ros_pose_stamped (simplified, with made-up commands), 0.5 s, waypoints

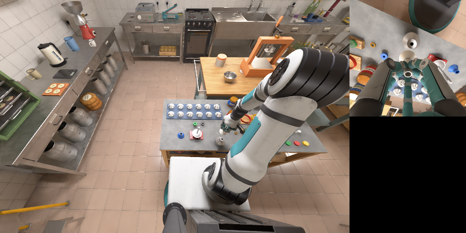R 419 -169 184, 0 0 -100, 53 85 -1, 15, tips 0 -14 146, 14 -5 146, 10 13 146, -9 13 146, -14 -4 146. Base. Camera 13 188 929, 55 2 -83, 3 -100 0
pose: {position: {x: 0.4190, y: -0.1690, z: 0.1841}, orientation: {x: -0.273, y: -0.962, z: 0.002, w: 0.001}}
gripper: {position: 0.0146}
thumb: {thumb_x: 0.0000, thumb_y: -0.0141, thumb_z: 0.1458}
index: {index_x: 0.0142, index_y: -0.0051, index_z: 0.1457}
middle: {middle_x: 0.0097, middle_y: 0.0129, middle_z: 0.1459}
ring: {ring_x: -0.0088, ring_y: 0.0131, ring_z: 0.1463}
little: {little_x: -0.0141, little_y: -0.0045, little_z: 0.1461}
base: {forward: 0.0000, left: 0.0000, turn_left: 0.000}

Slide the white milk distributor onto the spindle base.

pose: {position: {x: 0.4357, y: -0.0464, z: 0.2130}, orientation: {x: -0.273, y: -0.962, z: -0.002, w: 0.002}}
gripper: {position: 0.0003}
thumb: {thumb_x: 0.0000, thumb_y: -0.0051, thumb_z: 0.1409}
index: {index_x: 0.0022, index_y: 0.0009, index_z: 0.1387}
middle: {middle_x: 0.0022, middle_y: 0.0014, middle_z: 0.1385}
ring: {ring_x: -0.0015, ring_y: 0.0004, ring_z: 0.1383}
little: {little_x: -0.0013, little_y: 0.0006, little_z: 0.1384}
base: {forward: 0.0001, left: 0.0000, turn_left: 0.000}
